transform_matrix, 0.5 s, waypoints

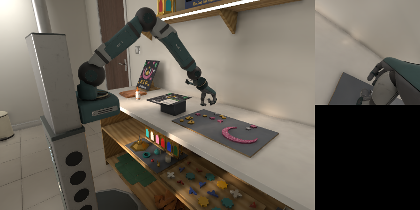R 638 -239 48, -1 -3 -100, 93 -36 1, 14, tips 17 27 106, 17 67 108, 6 43 74. Base. Camera -206 -765 379, 61 72 -32, 76 -65 -2
matrix: 0.364 0.932 -0.006 0.638 0.931 -0.364 -0.031 -0.239 -0.031 0.005 -1.000 0.048; gripper: 0.014; thumb: 0.017 0.027 0.106; index: 0.017 0.067 0.108; middle: 0.006 0.043 0.074
base: 0.000 0.000 0.000

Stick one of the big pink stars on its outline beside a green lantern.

matrix: 0.601 0.799 0.012 0.577 0.799 -0.601 0.019 -0.346 0.023 -0.002 -1.000 0.037; gripper: 0.013; thumb: 0.017 0.026 0.106
